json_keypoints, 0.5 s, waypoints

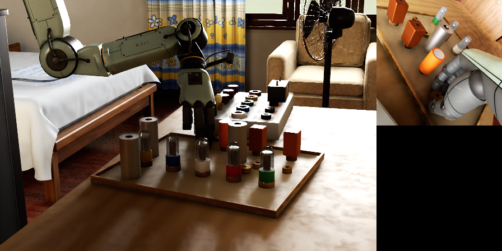R 554 -24 28, 0 0 -100, 33 -94 0, 19, tips 20 35 149, 31 73 150, 8 74 150, -13 49 79. Camera 911 -1252 433, -29 91 -28, 95 30 -2
{"arm": {"points": [554.0, -23.8, 147.5, 547.6, -5.2, 27.5, 560.5, -42.1, 27.5], "thumb": [19.5, 35.2, 149.0], "index": [30.8, 72.9, 150.3], "middle": [8.1, 73.7, 150.1], "ring": [-13.0, 48.6, 79.3]}}

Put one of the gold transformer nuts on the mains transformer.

{"arm": {"points": [553.6, -23.8, 171.8, 550.0, -13.2, 51.8, 557.3, -34.1, 51.8], "thumb": [20.6, 45.5, 146.5], "index": [30.0, 70.3, 148.8], "middle": [8.3, 67.8, 147.8], "ring": [-13.0, 48.6, 73.5]}}
